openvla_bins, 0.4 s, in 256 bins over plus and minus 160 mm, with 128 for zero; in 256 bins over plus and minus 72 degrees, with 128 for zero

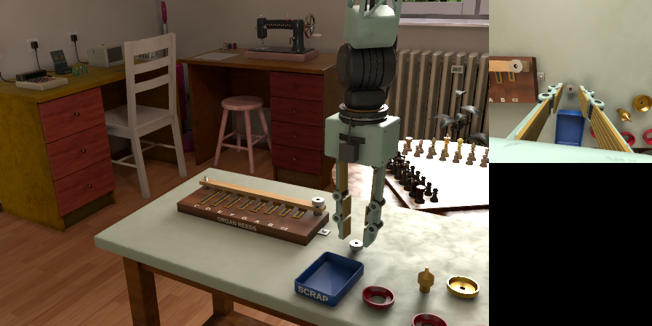R 232 137 1023, 4 93 37, 78 21 -60, 42. Base. Camera 1326, -4 -93 -37

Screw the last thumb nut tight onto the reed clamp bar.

129 142 133 128 129 129 61 128 128 128
